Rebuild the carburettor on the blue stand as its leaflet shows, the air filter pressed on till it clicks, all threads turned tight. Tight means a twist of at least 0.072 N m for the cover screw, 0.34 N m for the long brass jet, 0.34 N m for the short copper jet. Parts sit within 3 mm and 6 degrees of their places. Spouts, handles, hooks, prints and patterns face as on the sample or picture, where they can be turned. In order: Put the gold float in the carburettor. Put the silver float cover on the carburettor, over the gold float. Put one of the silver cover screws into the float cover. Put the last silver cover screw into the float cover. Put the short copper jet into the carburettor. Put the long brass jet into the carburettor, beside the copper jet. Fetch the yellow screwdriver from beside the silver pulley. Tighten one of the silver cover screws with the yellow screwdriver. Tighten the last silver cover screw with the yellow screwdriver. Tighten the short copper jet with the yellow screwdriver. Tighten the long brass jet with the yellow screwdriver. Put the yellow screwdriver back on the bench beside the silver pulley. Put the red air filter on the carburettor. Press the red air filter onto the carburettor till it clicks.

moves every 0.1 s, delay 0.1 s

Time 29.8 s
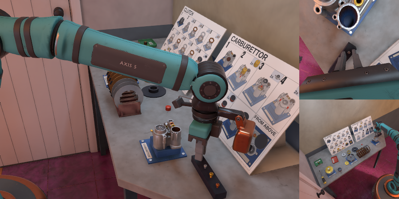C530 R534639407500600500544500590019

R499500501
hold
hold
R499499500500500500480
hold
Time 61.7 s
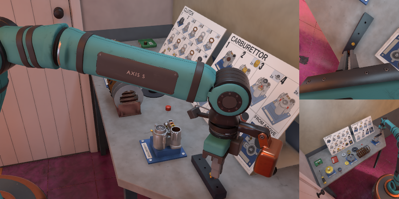C530 R539631385500600500556500583008

R470478552500524500500
R470478553500524500500
R470479554500524500500
R471478554500524500500
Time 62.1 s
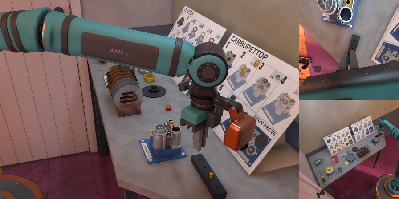C530 R530623402500600500577500564008

R471479553500524500500
R471480552500523500500
R475489545500520500500
R480499535501516500500
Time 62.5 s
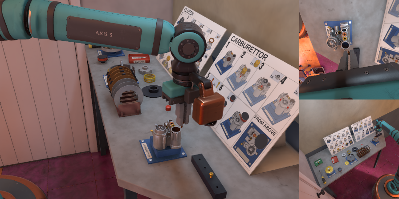C530 R520616420500600499591500541008

R488511521501510500500
R494517510
R497514503
R499508501
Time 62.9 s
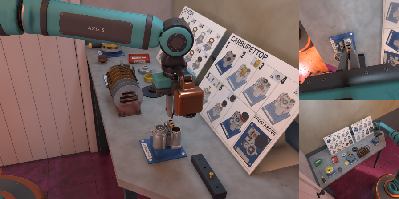C530 R515618429500600500596500527008

hold
R499499500
hold
hold
R499499500
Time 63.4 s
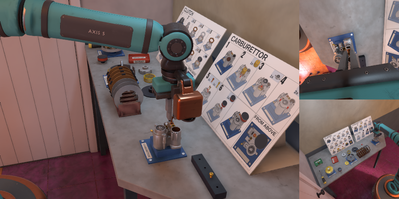C530 R515620429500600500596500527008

R499501500
R499503500
R499505500
R499505500
R499505501
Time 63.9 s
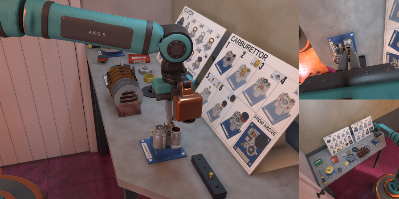C530 R515621429500600500596500527008

R499499500
hold
hold
hold
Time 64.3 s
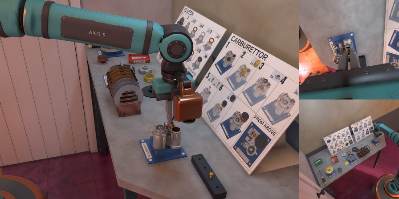C530 R515622429500600500596500527008

hold
hold
R499498501
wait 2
R499500500
R498502500
R498504500
R499499500
hold
